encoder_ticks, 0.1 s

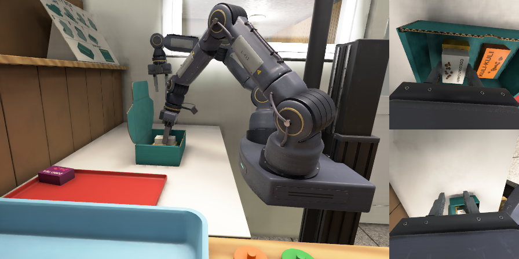R joints 27 40 44 57 -44 99 -84, 545 -333 240, -9 4 -100, -100 -3 9, 40. L joints -48 59 -12 84 -19 43 56, 476 -112 54, 21 1 -98, -4 100 0, 49. Torso joints 501. Base. Camera 287 765 323, 8 -97 -25, -100 -9 3
2353,2504,2547,2702,1552,3174,1097,40,1505,2720,1912,3001,1830,2541,2683,49,501,0,0,2048

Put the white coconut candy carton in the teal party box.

2353,2504,2547,2702,1552,3174,1097,40,1505,2721,1913,3000,1830,2542,2683,64,501,0,0,2048
